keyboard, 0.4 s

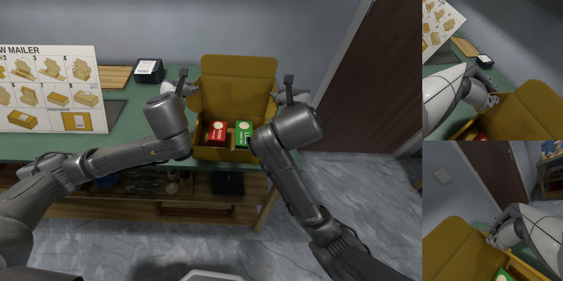R 195 366 492, -37 42 83, 93 10 36, 0, tips 17 43 134, 25 58 135, 7 58 136, -11 58 131. L -56 365 524, 59 42 69, 78 -10 -61, 0, tips 17 -41 134, 25 -54 135, 7 -57 135, -12 -60 132. Base. Camera 561, 0 76 65, 100 0 0

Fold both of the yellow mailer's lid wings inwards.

R> a12 f10 s21 i3 e11 j7 thumb -1 -1 0 L> d8 f11 s25 i1 q12 l7
